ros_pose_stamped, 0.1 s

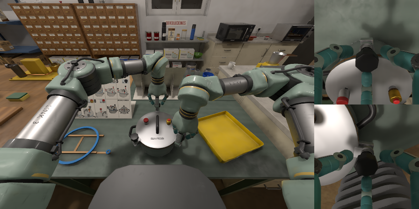R 348 -102 168, 0 1 -100, -85 -52 0, 46, tips 0 -31 146, 26 15 147, -27 16 146. L 555 -3 167, 0 0 -100, 46 -89 0, 46, tips 0 31 147, 27 -15 146, -27 -15 147. Base. Head 0 42. Camera 110 -1 577, 74 0 -68, 0 -100 0
right_pose: {position: {x: 0.3484, y: -0.1022, z: 0.1677}, orientation: {x: -0.872, y: 0.490, z: 0.003, w: 0.003}}
right_gripper: {position: 0.0458}
right_thumb: {thumb_x: 0.0000, thumb_y: -0.0310, thumb_z: 0.1465}
right_index: {index_x: 0.0265, index_y: 0.0151, index_z: 0.1465}
right_middle: {middle_x: -0.0270, middle_y: 0.0156, middle_z: 0.1463}
left_pose: {position: {x: 0.5545, y: -0.0028, z: 0.1671}, orientation: {x: -0.972, y: -0.234, z: 0.001, w: 0.001}}
left_gripper: {position: 0.0459}
left_thumb: {thumb_x: 0.0000, thumb_y: 0.0312, thumb_z: 0.1468}
left_index: {index_x: 0.0267, index_y: -0.0152, index_z: 0.1463}
left_middle: {middle_x: -0.0269, middle_y: -0.0153, middle_z: 0.1468}
base: {forward: 0.0000, left: 0.0000, turn_left: 0.000}
head: {pan: 0.000, tilt: 0.738}

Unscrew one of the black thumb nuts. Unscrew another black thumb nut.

right_pose: {position: {x: 0.3486, y: -0.1021, z: 0.1675}, orientation: {x: -0.700, y: 0.714, z: 0.001, w: 0.000}}
right_gripper: {position: 0.0456}
right_thumb: {thumb_x: 0.0000, thumb_y: -0.0311, thumb_z: 0.1465}
right_index: {index_x: 0.0268, index_y: 0.0153, index_z: 0.1466}
right_middle: {middle_x: -0.0264, middle_y: 0.0154, middle_z: 0.1462}
left_pose: {position: {x: 0.5539, y: -0.0026, z: 0.1678}, orientation: {x: -0.999, y: 0.051, z: 0.001, w: 0.001}}
left_gripper: {position: 0.0458}
left_index: {index_x: 0.0273, index_y: -0.0157, index_z: 0.1463}
left_middle: {middle_x: -0.0263, middle_y: -0.0157, middle_z: 0.1468}
base: {forward: -0.0001, left: 0.0001, turn_left: 0.000}
head: {pan: -0.001, tilt: 0.739}
